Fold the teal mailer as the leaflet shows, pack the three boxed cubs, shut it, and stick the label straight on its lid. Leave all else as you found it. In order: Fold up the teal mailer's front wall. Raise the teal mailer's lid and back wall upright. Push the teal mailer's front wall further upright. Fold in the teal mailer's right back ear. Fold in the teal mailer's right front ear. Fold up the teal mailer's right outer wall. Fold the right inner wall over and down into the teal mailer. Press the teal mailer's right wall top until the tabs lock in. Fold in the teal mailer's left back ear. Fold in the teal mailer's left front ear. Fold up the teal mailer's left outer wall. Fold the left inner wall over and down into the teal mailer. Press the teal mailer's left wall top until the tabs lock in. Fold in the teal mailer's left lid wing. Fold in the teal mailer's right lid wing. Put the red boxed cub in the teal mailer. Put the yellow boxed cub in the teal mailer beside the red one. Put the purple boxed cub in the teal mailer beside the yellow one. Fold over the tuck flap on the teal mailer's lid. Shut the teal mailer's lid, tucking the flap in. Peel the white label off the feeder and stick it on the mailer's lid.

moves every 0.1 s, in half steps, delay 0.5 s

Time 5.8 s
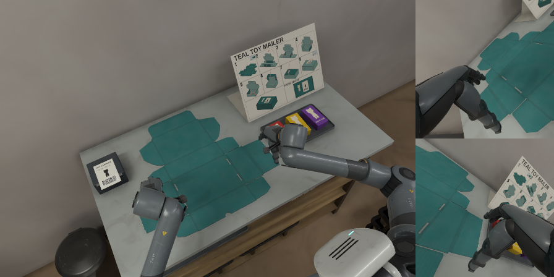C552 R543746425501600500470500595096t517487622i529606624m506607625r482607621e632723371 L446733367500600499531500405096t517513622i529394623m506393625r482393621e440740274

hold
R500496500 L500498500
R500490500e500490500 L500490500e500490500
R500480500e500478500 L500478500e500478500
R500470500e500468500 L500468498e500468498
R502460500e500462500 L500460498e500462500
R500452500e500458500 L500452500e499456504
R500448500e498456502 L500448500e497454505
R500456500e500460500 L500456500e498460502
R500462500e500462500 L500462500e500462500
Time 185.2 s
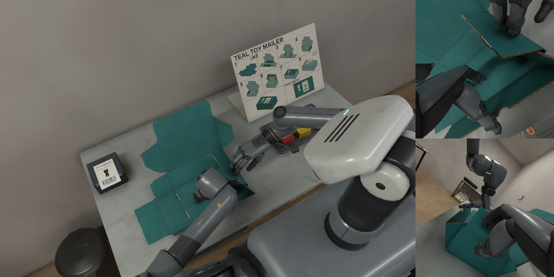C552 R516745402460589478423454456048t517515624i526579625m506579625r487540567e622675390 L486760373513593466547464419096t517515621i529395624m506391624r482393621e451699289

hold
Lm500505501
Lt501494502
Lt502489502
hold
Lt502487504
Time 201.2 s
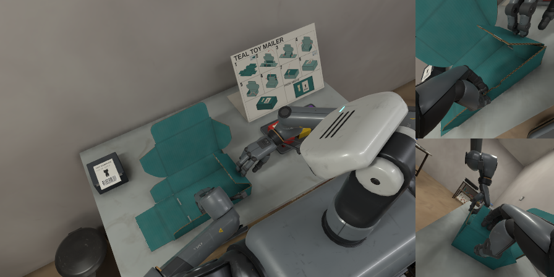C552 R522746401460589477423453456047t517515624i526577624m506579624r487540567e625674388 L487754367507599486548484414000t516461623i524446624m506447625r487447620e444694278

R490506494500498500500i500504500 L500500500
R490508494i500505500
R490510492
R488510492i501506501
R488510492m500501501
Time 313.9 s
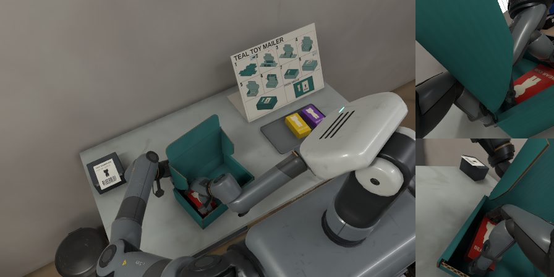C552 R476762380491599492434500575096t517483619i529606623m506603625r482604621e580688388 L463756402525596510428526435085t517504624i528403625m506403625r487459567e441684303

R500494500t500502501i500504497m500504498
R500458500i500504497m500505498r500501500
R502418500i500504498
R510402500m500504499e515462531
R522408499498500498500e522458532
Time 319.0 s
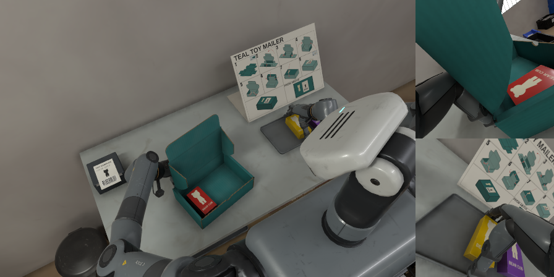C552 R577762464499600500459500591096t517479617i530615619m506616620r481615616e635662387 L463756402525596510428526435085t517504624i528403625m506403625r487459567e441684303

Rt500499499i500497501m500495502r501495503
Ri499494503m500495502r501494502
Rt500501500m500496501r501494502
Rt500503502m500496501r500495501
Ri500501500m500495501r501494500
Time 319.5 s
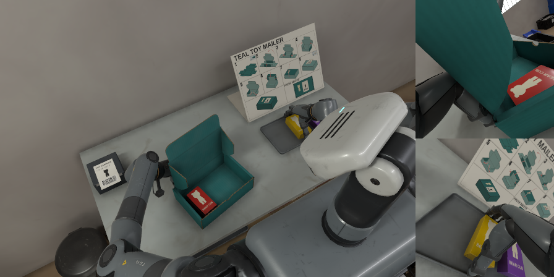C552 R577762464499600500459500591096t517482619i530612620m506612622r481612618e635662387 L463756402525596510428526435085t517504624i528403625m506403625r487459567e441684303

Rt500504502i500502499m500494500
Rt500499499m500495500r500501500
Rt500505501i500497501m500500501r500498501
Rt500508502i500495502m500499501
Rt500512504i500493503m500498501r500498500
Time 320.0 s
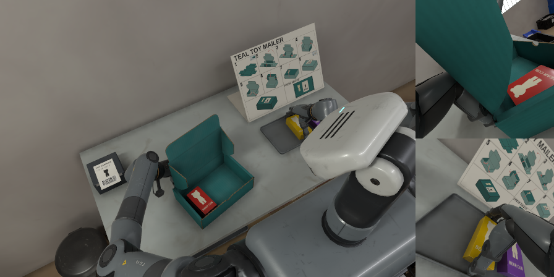C552 R577762464499600500459500591096t517483620i529607623m506605624r482605621e635662387 L463756402525596510428526435085t517504624i528403625m506403625r487459567e441684303

Rm500496500
hold
Rr500497501
hold
hold
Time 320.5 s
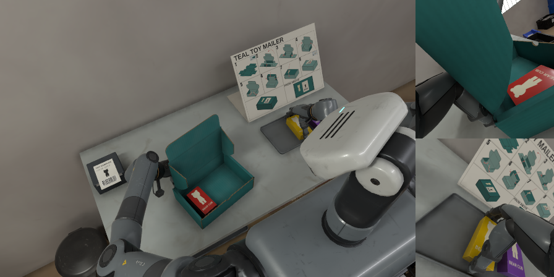C552 R577762464499600500459500591096t517486620i529607623m506604625r482603621e635662387 L463756402525596510428526435085t517504624i528403625m506403625r487459567e441684303

R500456500
R498412498e521426503
R492400492500498500500
R483414477498496498500t499508502r500498500
R459442454497490497500
R437472430495486495500
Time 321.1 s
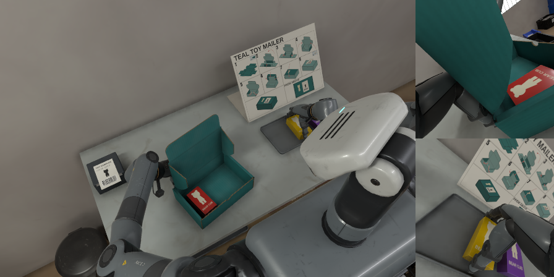C552 R577761463500600499459500591096t517486621i529607623m506603625r482603621e636659387 L463756402525596510428526435085t517504624i528403625m506403625r487459567e441684303

R425492414493484495500
R418496410493482495500r500496501
R415498406491482496500e485506514
R417498406491482496500
R421500405493482495500
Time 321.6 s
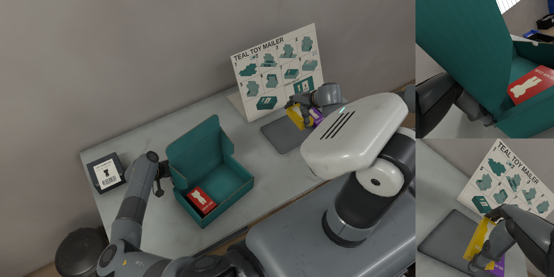C552 R570740456501600498455502589096t517486621i529607623m506604625r482604621e640644386 L463756402526596510428526435085t517504624i528403625m506403625r487459567e441684303

R425500402490484494500
R432498396488490492500
R439496393488494490500e460526523
R443496392488496490500e454530523
R439496395490498492500e446538522
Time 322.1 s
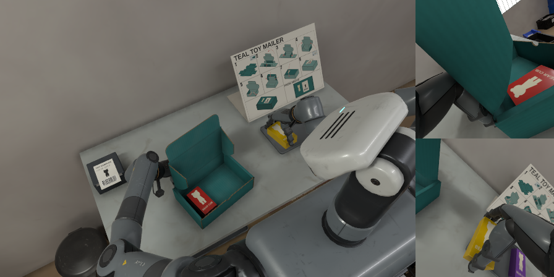C552 R550739434506600492442509581096t517486621i529607623m506604625r482603621e637646389 L463756402525596510428526435085t517504624i528403625m506403625r487459567e441684303

R427496404e433550521
R414496417502500502500e418558518
R406496429505500505500e409556514
R405496441508500506500e407550506
R407496478511500512500e418536502
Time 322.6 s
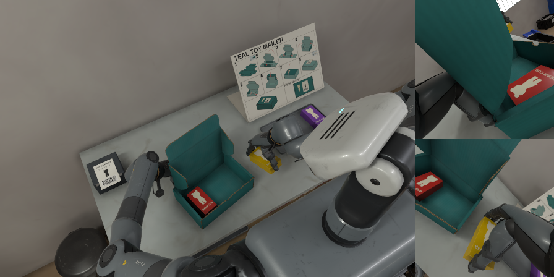C552 R532738405514598483436522574096t517486621i529607623m506604625r482603621e627654395 L463756402525596510428526435085t517504624i528403625m506403625r487459567e441684303

R411498514516500515500
R413500532518500516500
R420502534518500516500
R448522524511500512500
R478542511505500505500
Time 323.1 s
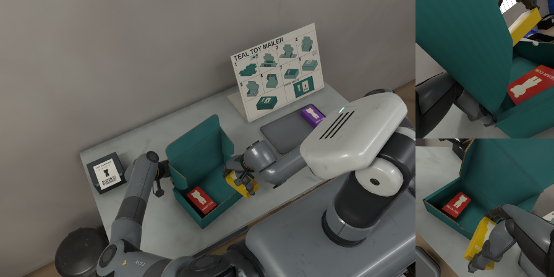C552 R509738383513598485436520574096t517486621i529607623m506604625r482603621e604669399 L463756402525596510428526435085t517504624i528403625m506403625r487459567e441684303

R495556505e493520487
R501560504t499507501i500496501r500496501e495520487
R502562502500500502500e497524486
R502564500e496526484 L500500500
R502558500t499504501i500495502m500494501r500495501e495522485
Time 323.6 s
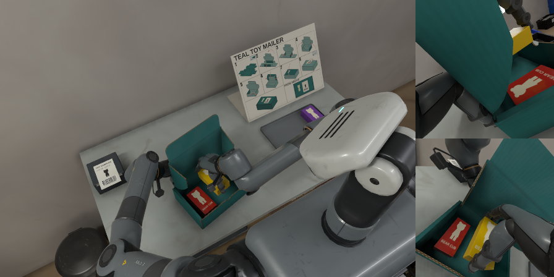C552 R487741390501600499435501576096t517486621i529607623m506604625r482603621e588676397 L462756402526596510428526435085t517504624i528403625m506403625r487459567e441684303

R502546500
R502526500
Rt499506502i500496501m500497501
hold
hold
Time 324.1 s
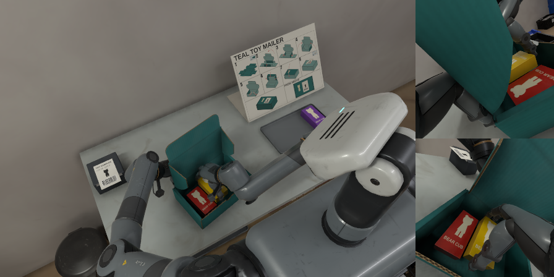C552 R486756390500600500435500576096t517488621i529607623m506604624r482604621e587681394 L463756402526596510428526435085t517504624i528403625m506403625r487459567e440684303

Rt500506502i500498501m500498500r500498500
Rt500503501i500499500m500499500r500499500
Rt501500500i500501500m500501500r500501500
Rt500499499i500502499m500502500r500501500
Rt500497498i500503499m500502500r500502500
Rt500497498i500504498m500503499r500503500
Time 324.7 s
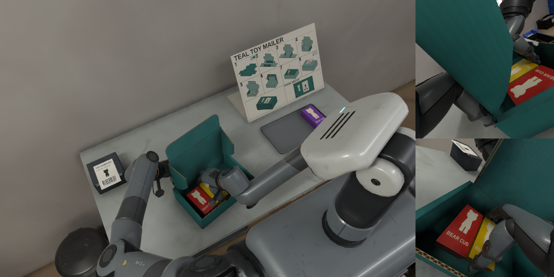C552 R486762390499600500435499576096t516484620i529606623m506602625r482602621e586684392 L463756402525596510428526435085t517504624i528403625m506403625r487459567e441684303

Rt500496497i501506496m500507497r499507498
Rt500499499i501509495m500508496r499509497
Rt501501500i501509494r499507497
Ri501509494m500507497
R500492500i501504495m500507497
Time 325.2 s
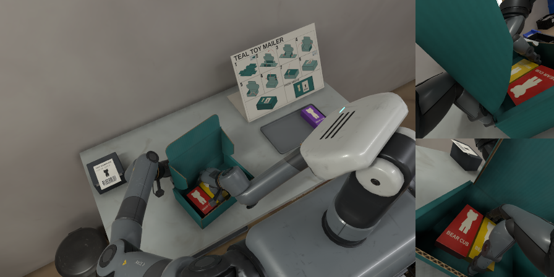C552 R486762390499600500435499576096t516482619i529607623m506604625r482604621e586684392 L463756402526596510428526435085t517504624i528403625m506403625r487459567e441684303

R500456500i500500499
R502416500i500496501m500506498
R507398496500500498500e515456529
R521406491497500497500e519454529
R555436481490500490500t500499500m500501499e542460521
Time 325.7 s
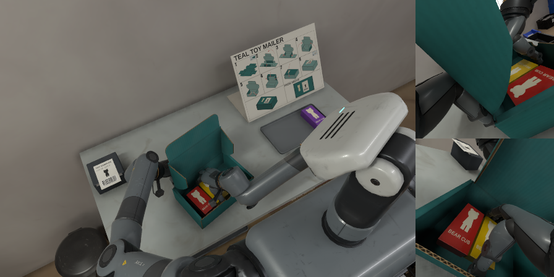C552 R487762390500600500435500576096t517480618i530615619m506611622r481613618e586684392 L462756402525596510428526435085t517504624i528403625m506403625r487459567e441684303

R592468471482500482500t500503501i500498501m500497501e565466514
R606482480480500482500t500507503i500496502m500495502e577466507
R606488499482500484500t500501500i500499500m500499500e585460504 L502498502
R602496533487500489500t500498499i500501499m500499500e590448498
R596502562492500494500 L500500500
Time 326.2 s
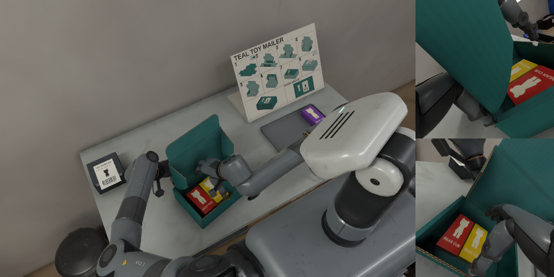C552 R489743389500600499435501576096t517481618i530613619m506617620r481614618e590676397 L463756402526596510428526435085t517504624i528403625m506403625r487459567e441684303

R588504581
R581506588i500501500
R567504598505500503500t500499500
R555504607512500508500
R556504604512502510500e537466481
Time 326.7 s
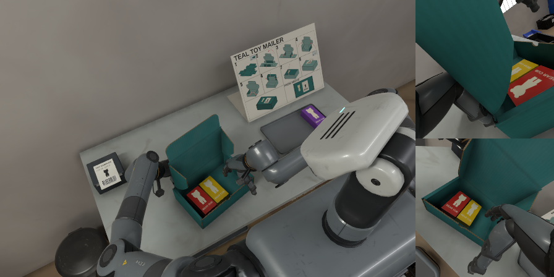C552 R518738389514598483437522574096t517482618i530611620m506614620r481614618e617662398 L463756402526596510428526435085t517504624i528403625m506403625r487459567e441684303

R564502601512504506500e533466482
R574500592511506504500e531470481
R583500586509508502500e530472479
R587500585508508500500e526474480
R587500585508508500500e521476483
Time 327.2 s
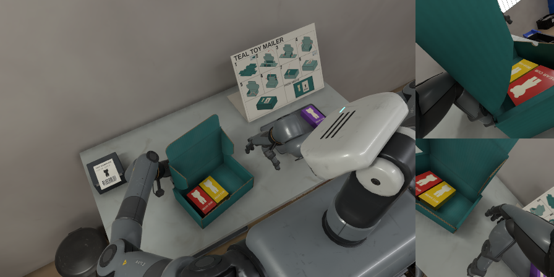C552 R536739412512598486436519574096t517481618i530613620m506613621r481614618e630653393 L463756402526596510428526435085t517504624i528403625m506403625r487459567e441684303

R586502583508508500500e514478489
R584500584508508500500e510488492
R585500586508508498500e505494497
R587502585510508498500e502498500
R587500585510508500500
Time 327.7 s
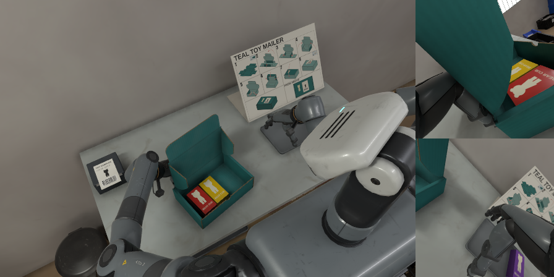C552 R557739438508599494440510579096t517481618i530613620m506613621r481614618e638644388 L463756402525596510428526435085t517504624i528403625m506403625r487459567e441684303

R582504580508508500500
R558526559
R532546532504502499500
R513536511
hold
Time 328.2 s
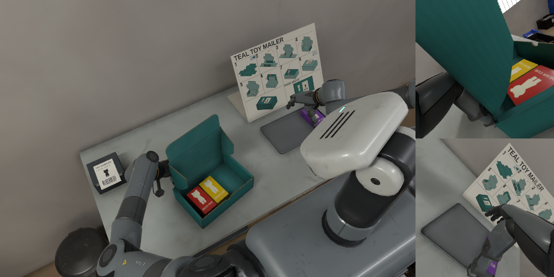C552 R583740463509600502446503584096t517481618i530613620m506613621r481614618e640641386 L463756402525596510428526435085t517504624i528403625m506403625r487459567e441684303

hold
hold
R500500500
hold
R500508500t500498499i500502499m500503499r500502498
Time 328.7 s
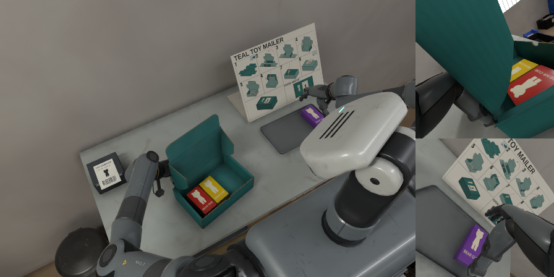C552 R594747474509600505449500586096t517481618i530613620m506613621r481614618e638646388 L463756403525596510428526435085t517504624i528403625m506403625r487459567e441684303

R502522500500502500500
R506532499m500502499
R506532499
R504530499
R502528498
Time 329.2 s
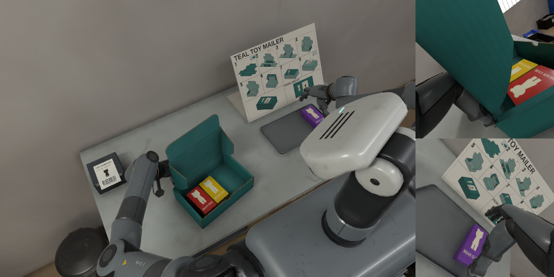C552 R594747475509599505449500586096t517480618i530613620m506613621r481614618e638647388 L463756402525596510428526435085t517504624i528403625m506403625r487459567e441684303

R502526500
R500526500
R502524500
R500524500
R500518500
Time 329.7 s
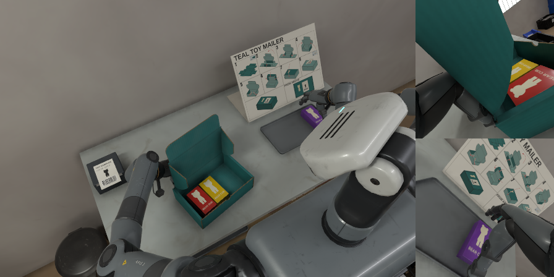C552 R595755474509599505450500586096t517479617i530615619m506616619r481616616e637654388 L463756402525596510428526435085t517504624i528403625m506403625r487459567e441684303

hold
hold
hold
Rt500505503i499494504m500495503r500496503
R500500500
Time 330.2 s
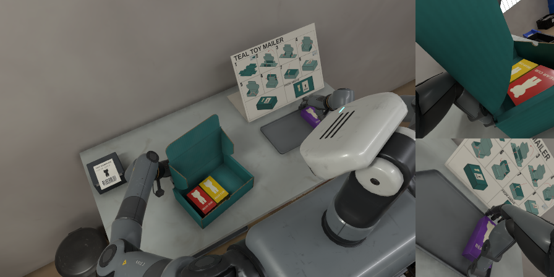C552 R595761474509599505450500586096t517479617i530615619m506616619r481616616e635659388 L463756402525596510428526435085t517504624i528403625m506403625r487459567e441684303

Rt500505503i499492504r500496503
Rt500498499i500498501m500495503r501495503
Rt500492496i500499500r501494503
Rt500492496m500495502r501494502
Rm500495501r501494501
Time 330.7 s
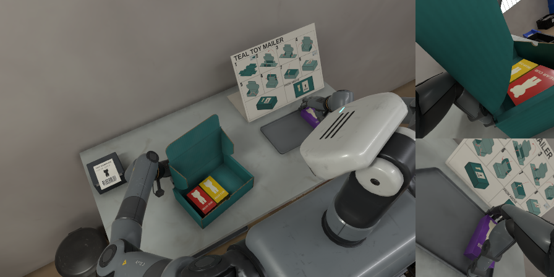C552 R595762474509599505450500586096t517480618i530613620m506614621r481614617e635660388 L463756402525596510428526435085t517504624i528403625m506403625r487459567e441684303

Rm500495500r500495500
Rm500495500r500496500
Rm500495500r500496500
Rm500495500r500496500
Rm500495500r500496500
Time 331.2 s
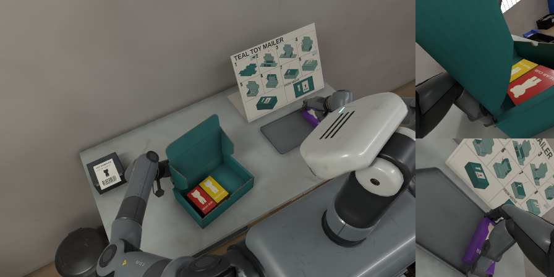C552 R595762474509599505450500586096t517474616i529606623m506606625r482605621e635660388 L463756402525596510428526435085t517504624i528403625m506403625r487459567e441684303

Rm500495500r500496500
Rm500495500r500496500
Rt500502501i500498501m500501500r500498500
Rt500505503i500496502m500500501r500499500
Rt500509504i500494502m500499500
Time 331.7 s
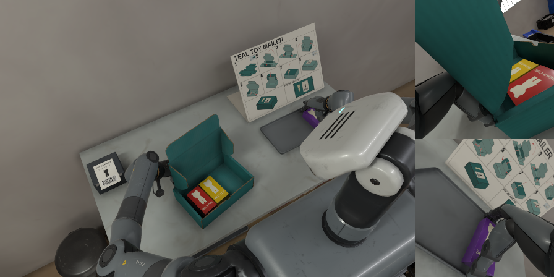C552 R595762474509599505450500586096t517474615i529606623m506598625r483598621e635660388 L463756402525596510428526435085t517504624i528403625m506403625r487459567e441684303

Rt500510504i500495502m500497500
Rt499508503m500496500r500498500
Rt499505502i500495502r500497500
hold
Rt499503501r500496501
hold
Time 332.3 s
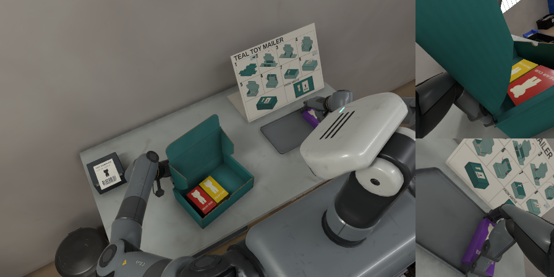C552 R596762474509599505450500586096t517477617i529603625m506597625r483597621e635660388 L463756402525596510428526435085t517504624i528403625m506403625r487459567e441684303

hold
R500454500
R500410498r500499500
R492400492
R479414478498498500500
